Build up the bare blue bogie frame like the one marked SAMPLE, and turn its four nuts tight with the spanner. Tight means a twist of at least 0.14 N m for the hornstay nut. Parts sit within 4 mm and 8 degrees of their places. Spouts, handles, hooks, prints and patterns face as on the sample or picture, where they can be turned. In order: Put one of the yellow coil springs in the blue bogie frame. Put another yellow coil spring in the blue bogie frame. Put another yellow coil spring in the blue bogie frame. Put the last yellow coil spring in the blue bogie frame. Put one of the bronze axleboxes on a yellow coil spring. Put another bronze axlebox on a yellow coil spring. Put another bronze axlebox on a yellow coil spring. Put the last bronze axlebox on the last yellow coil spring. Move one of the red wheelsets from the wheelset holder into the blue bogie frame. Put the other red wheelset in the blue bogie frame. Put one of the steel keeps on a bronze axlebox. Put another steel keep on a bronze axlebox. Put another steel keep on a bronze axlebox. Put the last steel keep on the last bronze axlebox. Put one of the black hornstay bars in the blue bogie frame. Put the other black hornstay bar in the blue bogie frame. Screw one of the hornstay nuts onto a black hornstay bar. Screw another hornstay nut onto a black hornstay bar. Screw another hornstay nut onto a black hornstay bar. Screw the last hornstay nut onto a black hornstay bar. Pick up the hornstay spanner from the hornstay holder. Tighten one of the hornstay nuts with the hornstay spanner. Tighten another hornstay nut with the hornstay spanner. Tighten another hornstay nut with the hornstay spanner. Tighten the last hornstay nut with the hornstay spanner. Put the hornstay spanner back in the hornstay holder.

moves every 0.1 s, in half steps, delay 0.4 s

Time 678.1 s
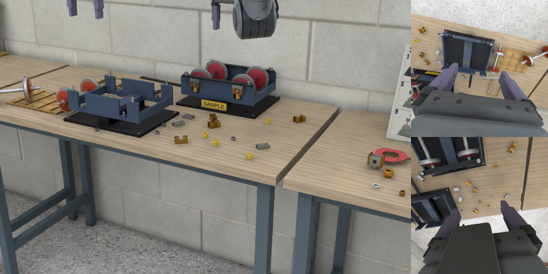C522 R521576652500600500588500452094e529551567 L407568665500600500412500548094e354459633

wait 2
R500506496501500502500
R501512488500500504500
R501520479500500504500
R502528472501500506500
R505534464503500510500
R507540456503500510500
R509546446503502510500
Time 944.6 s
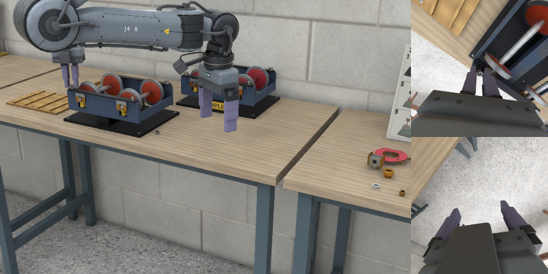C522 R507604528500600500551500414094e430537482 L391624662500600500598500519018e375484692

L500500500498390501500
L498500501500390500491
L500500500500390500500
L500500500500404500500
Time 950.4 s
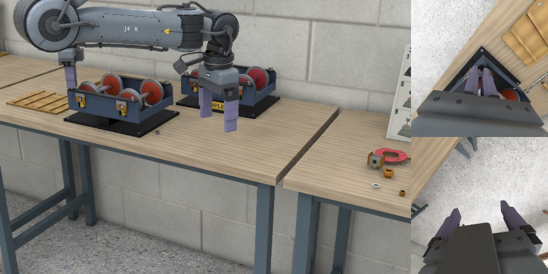C522 R507604528500600500551500414094e430537482 L391624662500600500518500598012e375484692

L498500501502612499500
L498500501500610500500
L499500503500610500500
L501500502500610500500
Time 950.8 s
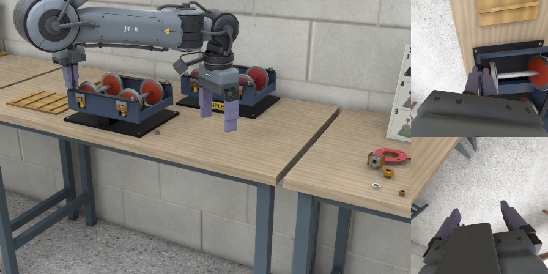C522 R507604528500600500551500414094e430537482 L391624662500600500585500553012e375485692

L501500502500610500500
L501500502502610499500
L501500502502610499500
L501500502500610500500
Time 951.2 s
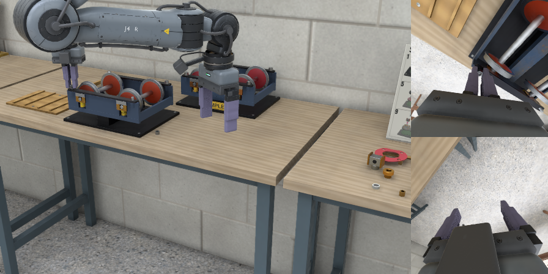C522 R507604528500600500551500414094e430537482 L391624662500600500596500472012e375484692

L501500502500610500500
L501500502502610499500
L500502500502612499500
L500502500500612500500
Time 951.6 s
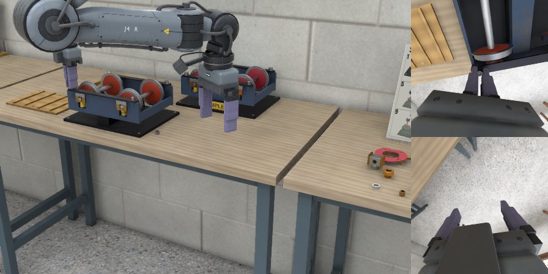C522 R507604528500600500551500414094e430537482 L391624662500600500544500410012e375485692

L500500500500602500506
L500500500500564500500
hold
hold
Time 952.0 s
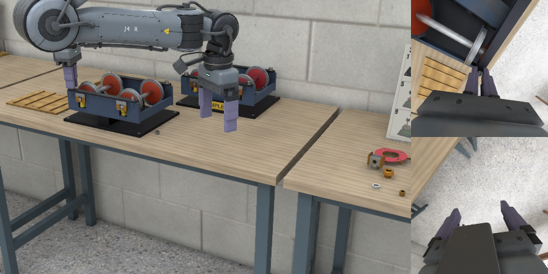C522 R507604528500600500551500414094e430537482 L391624662500600500462500408012e375485692

L500500500500500500500
hold
hold
hold
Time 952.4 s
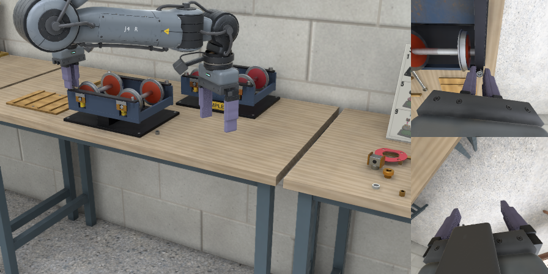C522 R507604528500600500551500414094e430537482 L391624663500600500437500422018e375485692

L500500500500454500500
L500500500500406500500
L500500500500390500500
L500500500500390500500
L500500500500390500500
L500500500500390500500
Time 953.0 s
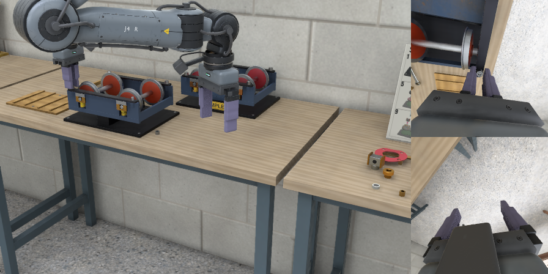C522 R507604528500600500551500414094e430537482 L391624663500600500468500405018e375485692

L500500500500390500500
L500500500500390500500
L500500500500390500500
L500500500500390500500
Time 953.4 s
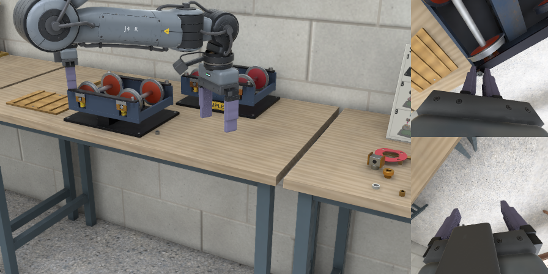C522 R507604528500600500551500414094e430537482 L391624663500600500548500413018e375485692

L500500500500390500500
L500500500500390500500
L500500500500390500500
L500500500500390500500
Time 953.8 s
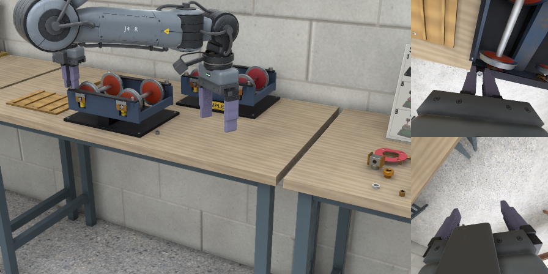C522 R507604528500600500551500414094e430537482 L391624663500600500597500477018e375485692

L500500500500390500500
L500500500500390500500
L500500500500388500500
L500500500500390500491
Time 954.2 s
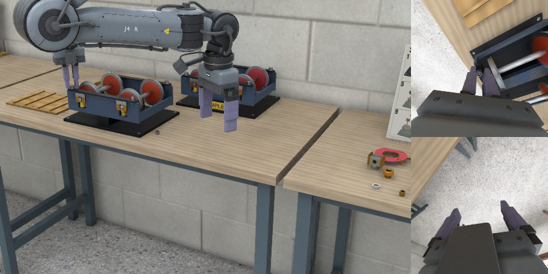C522 R507604528500600500551500414094e430537482 L391624663500600500582500557018e375485692

L500500500500390500500
L500500500500404500500
L500500500500482500500
L500500500500566500500
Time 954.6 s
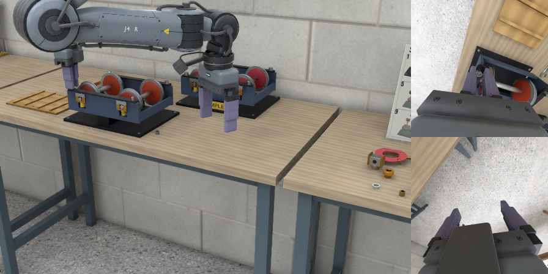C522 R507604528500600500551500414094e430537482 L391624663500600501512500599018e375485692

L500500500500604500500
L500500500500610500500
L500500500500610500500
L500500500500610500500
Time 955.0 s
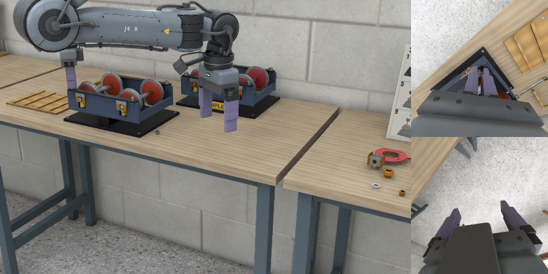C522 R507604528500600500551500414094e430537482 L391624662500600501497499600012e375485692

L500500500500610500500
L500500500500610500500
L500500500500610500500
L500500500500610500500
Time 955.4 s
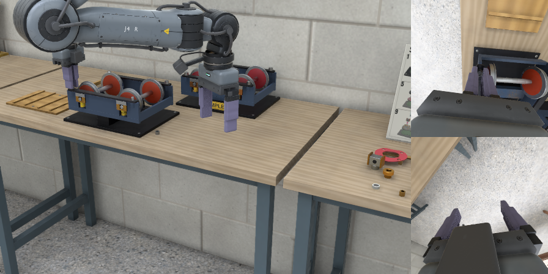C522 R507604528500600500551500414094e430537482 L391624662500600500572500569012e375485692

L500500500500610500500
L500500500500610500500
L500500500500610500500
L500500500500610500500
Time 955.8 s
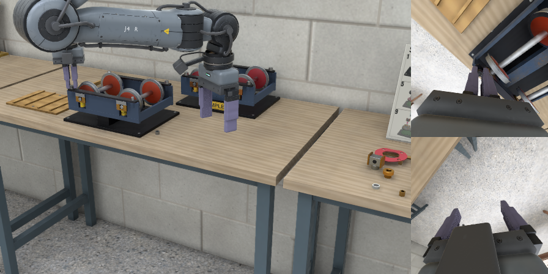C522 R507604528500600500551500414094e430537482 L391624662500600500600500493012e375485692

L500500500500612500500
L500500500502612499500
L500500500502610499500
L500500500500610500500
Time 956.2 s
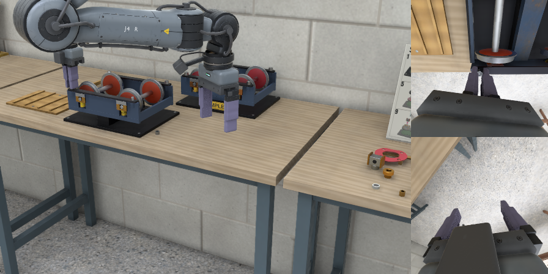C522 R507604528500600500551500414094e430537482 L391624662500600500562500421012e375485692

L500500500500610500500
L500500500500602500510
L500500500500564500506
hold
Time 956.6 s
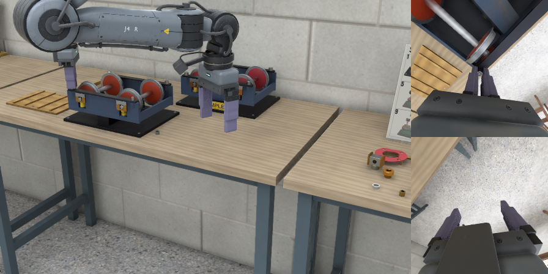C522 R507604528500600500551500414094e430537482 L391624662500600500482500402012e375485692

hold
L500500500500500500500
hold
hold
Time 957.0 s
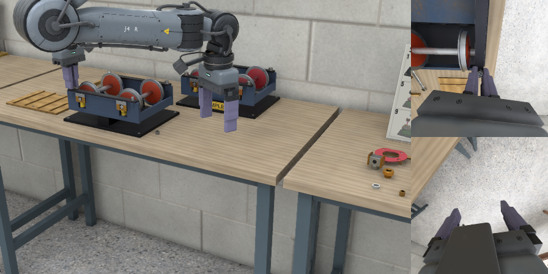C522 R507604528500600500551500414094e430537482 L391624662500600500438500422021e375485692

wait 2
L500500500500454500500
L500500500500408500500
L500500500500392500500
L500500500500390500500
L500500500500388500500
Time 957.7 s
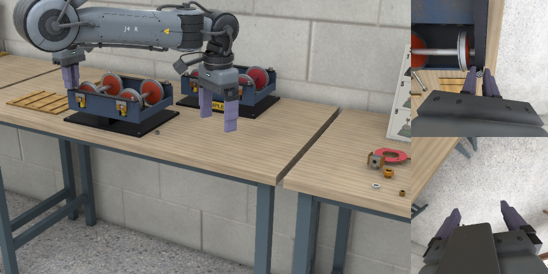C522 R507604528500600500551500414094e430537482 L391624662500600500441500419018e375485692

L500500500500388500500
L500500500500390500500
L500500500500390500500
L501500502500390500500
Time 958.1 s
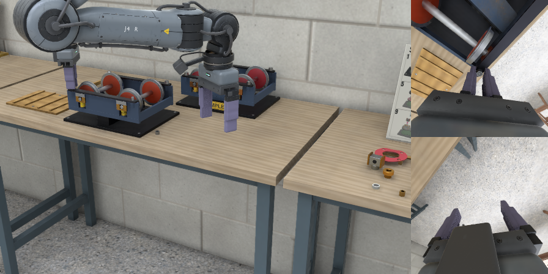C522 R507604528500600500551500414094e430537482 L391625662500600500519500402018e375485692

L501500502500390500500
L500500500500390500500
L500500500500390500500
L500500500499390498500
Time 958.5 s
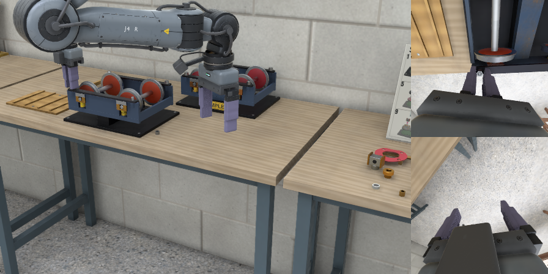C522 R507604528500600500551500414094e430537482 L391625662500600500586500449018e375485692

L500500500499390498500
L498500501498390501500
L500500500498390501500
L500500500500388500500
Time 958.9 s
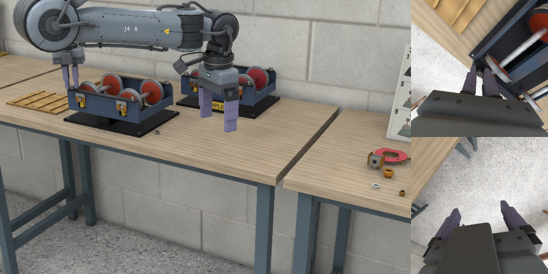C522 R507604528500600500551500414094e430537482 L391625663500600500596500529018e375485692

L499500498500388500491
L499500498500390500500
L500500500500406500500
L500500500500482500500
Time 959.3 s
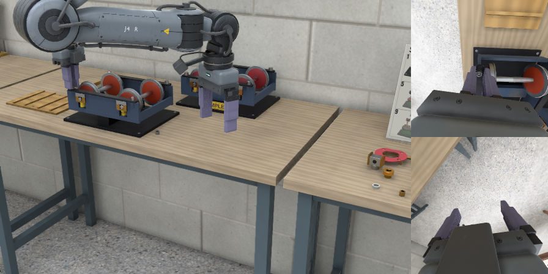C522 R507604528500600500551500414094e430537482 L391625663500600500543500590018e375485692

L501500502500566500500
L501500502500604500500
L501500502500610500500
L500500500500610500500
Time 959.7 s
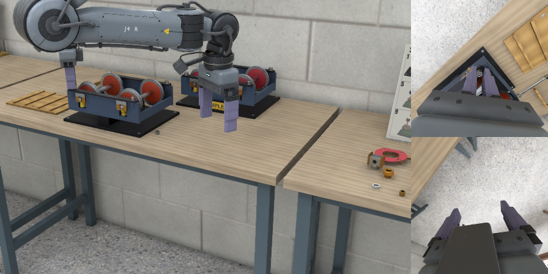C522 R507604528500600500551500414094e430537482 L391625662500600500474500597012e375485691

L500500500500610500500
L500500500500610500500
L500500500502610499500
L500500500502610499500
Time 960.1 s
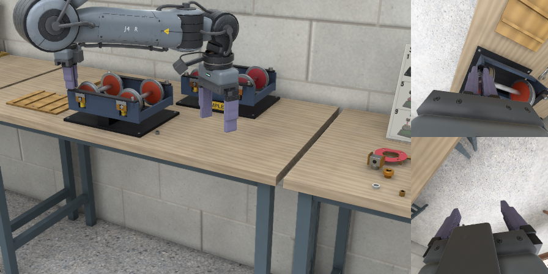C522 R507604528500600500551500414094e430537482 L391625663500600500547500588012e375485692

L500500500500610500500
L500500500500610500500
L500500500500612500500
L500500500500612500500
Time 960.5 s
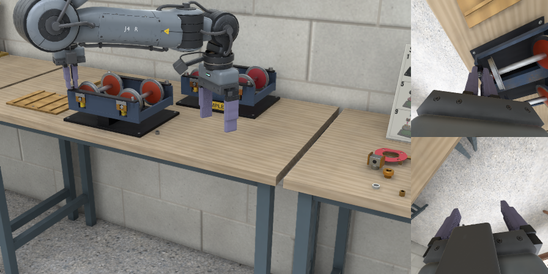C522 R507604528500600500551500414094e430537482 L391625663500600500597500524012e375485692

L500500500502610499500
L500500500502610499500
L500500500500610500500
L498500501500610500500
